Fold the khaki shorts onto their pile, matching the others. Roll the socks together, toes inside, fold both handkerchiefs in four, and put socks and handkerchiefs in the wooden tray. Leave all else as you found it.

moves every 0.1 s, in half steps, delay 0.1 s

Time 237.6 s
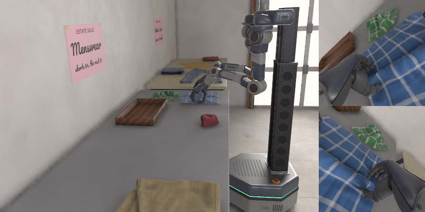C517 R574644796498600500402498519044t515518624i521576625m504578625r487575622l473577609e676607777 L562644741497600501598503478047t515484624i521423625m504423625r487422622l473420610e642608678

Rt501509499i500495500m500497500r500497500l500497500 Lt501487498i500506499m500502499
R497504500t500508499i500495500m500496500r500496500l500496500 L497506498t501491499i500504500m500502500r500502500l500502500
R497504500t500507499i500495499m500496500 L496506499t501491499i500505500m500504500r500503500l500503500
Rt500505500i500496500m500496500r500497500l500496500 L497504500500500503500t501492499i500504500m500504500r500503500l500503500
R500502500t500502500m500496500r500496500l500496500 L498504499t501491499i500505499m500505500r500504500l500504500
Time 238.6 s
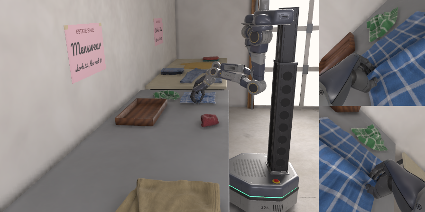C517 R572644796496600501402496519021t516532623i521566625m504569624r488565622l473567609e675607777 L561645741496600501598504478019t516466622i521434624m504431625r487435622l472433610e642608679

R500504500t499494502i500503501m500500501r500505500l500505500 Lt499504502i500499501r500501500l500501500
Rt499494501 Lt499504501
Rt499493501 Lt499510502i500497501m500499501r500494500l500495500
Rt499493501 Lt498511502r500494500
Rt499493501 Lt498512501
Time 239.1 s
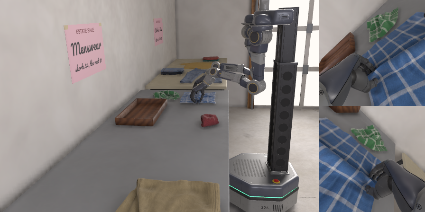C517 R571644796496600501402496519027t515528624i521569626m504569625r487570622l473572609e674607777 L560645741496600501598504478023t516469623i521432625m504431625r487433622l472431610e642608679

Rt500493501 Lt499511501
Lt499510501
Rt500494501
Rt500497501i500498500m500499500r500499500l500499500 Lt500503501i500502500m500502500r500502500l500501500
Rt500502500i500496499r500493500l500493500 Lt500498500r500506500l500506500
R503506500t501507499i500494499m500497499 L501506498499500502500t501492499i500504499m500502499r500506500
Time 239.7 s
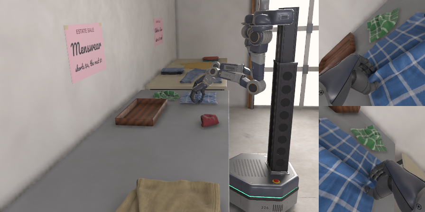C517 R571644796496600501402496519028t515525624i521568626m504569625r487569622l473571609e674607777 L560644741496600501598504478030t515477624i521432625m504431626r487431622l472429610e642608679

R500506500t501511498i500494499m500496499 L498506499t501488498i500506499m500503499r500505500
Rt501508498m500497499r500498500l500498500 Lt501490498i500504499
R497504500500500503500t500507498i500496499m500497499r500498500l500498500 L496506499t501492498i500504499m500503499r500502500l500502499
R497502500t500506499i500496499m500497500r500497500l500497500 L497504500502500501500t500497500m500502500r500502500l500503499
L498502499t500495500i500503500m500502500
